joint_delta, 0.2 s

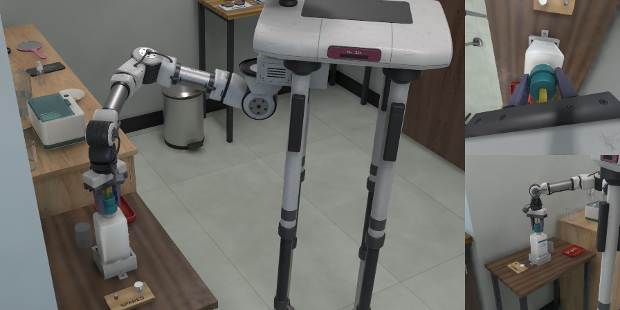R joints -4 108 -97 92 -73 83 125, 588 421 211, 0 0 -100, 50 86 0, 46. Torso joints 601. Base. Camera 26 1685 1204, 15 -84 -53, -98 -18 1

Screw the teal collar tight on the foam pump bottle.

R501501499500501499514516 B500500500
